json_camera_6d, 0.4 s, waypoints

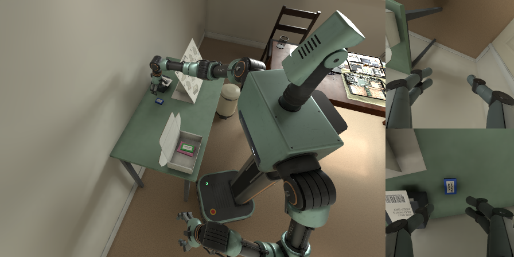R -251 -278 1316, -15 49 86, -41 76 -50, 59, tips 0 -39 145, 12 38 146, -12 38 146. L -46 406 742, -49 35 80, 2 92 -39, 66, tips 0 42 146, 12 -41 147, -12 -41 146. Base. Camera 1906, 5 -53 -84
{"right": {"position": [-0.251, -0.278, 1.316], "rotation": [0.899, 0.428, -0.093, -0.413, 0.758, -0.504], "gripper": 0.059, "thumb": [0.000, -0.039, 0.145], "index": [0.012, 0.038, 0.146], "middle": [-0.012, 0.038, 0.146]}, "left": {"position": [-0.046, 0.406, 0.742], "rotation": [0.870, 0.178, 0.459, 0.016, 0.921, -0.388], "gripper": 0.066, "thumb": [0.000, 0.042, 0.146], "index": [0.012, -0.041, 0.147], "middle": [-0.012, -0.041, 0.146]}, "base": [0.000, 0.000, 0.000]}

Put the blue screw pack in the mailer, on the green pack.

{"right": {"position": [-0.256, -0.235, 1.382], "rotation": [0.901, 0.422, -0.104, -0.414, 0.761, -0.500], "gripper": 0.060, "thumb": [0.000, -0.039, 0.145], "index": [0.012, 0.039, 0.146], "middle": [-0.012, 0.037, 0.146]}, "left": {"position": [-0.049, 0.442, 0.799], "rotation": [0.871, 0.177, 0.458, 0.016, 0.922, -0.387], "gripper": 0.066, "thumb": [0.000, 0.042, 0.146], "index": [0.012, -0.042, 0.147], "middle": [-0.012, -0.041, 0.146]}, "base": [0.000, 0.000, 0.000]}
